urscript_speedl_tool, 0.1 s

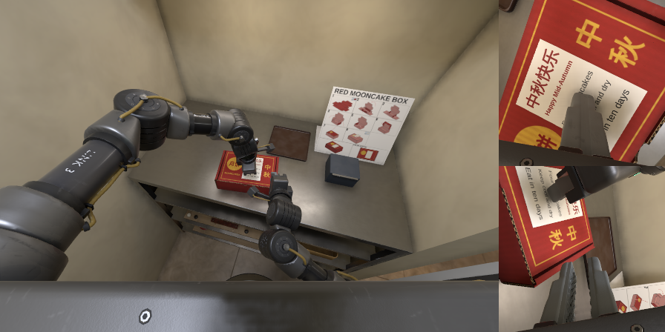R 88 597 374, -1 49 87, 7 -87 49, 14. L 12 654 456, 14 96 24, 5 24 -97, 0. Base. Head 0 54. Camera 1592, 0 81 58, 100 0 0

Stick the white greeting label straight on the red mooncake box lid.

speedl(in_tool([0.000, 0.000, 0.000, 0.00, 0.00, 0.00]), a=5) # right
rq_move(223) # right
speedl(in_tool([-0.021, 0.103, -0.006, 0.00, 0.00, 0.00]), a=5) # left
rq_move(255) # left
set_base([0.000, 0.000, 0.00])
set_head([0.00, 0.00])
